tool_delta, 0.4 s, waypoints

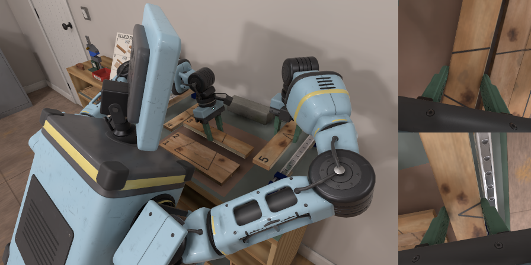R 239 471 573, 0 100 1, 75 0 -66, 50. L 25 548 693, 19 97 -18, -68 0 -73, 50. Base. Camera 612, -4 61 79, 100 6 0

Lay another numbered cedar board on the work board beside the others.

R499498500500500499490 L497499505500500500490 B500500500
